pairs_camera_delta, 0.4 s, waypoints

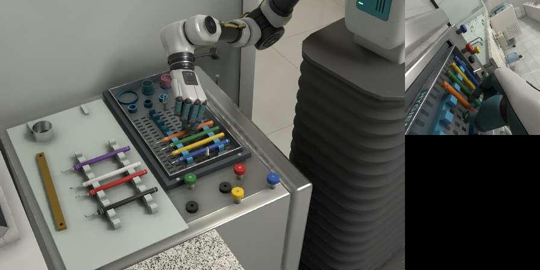R -35 -17 1325, -19 92 33, 46 38 -80, 5, tips 15 33 125, 16 61 126, 7 44 68, -10 41 62, -22 40 56. Base. Camera 901, -1 -75 -67

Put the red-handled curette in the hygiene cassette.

position x=-2 y=-20 z=-20 grip=+1 thumb thumb_x=+0 thumb_y=+0 thumb_z=+0 index index_x=+0 index_y=+0 index_z=+0 middle middle_x=+0 middle_y=+0 middle_z=+4 ring ring_x=+0 ring_y=+0 ring_z=+4 little little_x=+1 little_y=+0 little_z=+3 | base forward=+0 left=+0 turn_left=+0.0
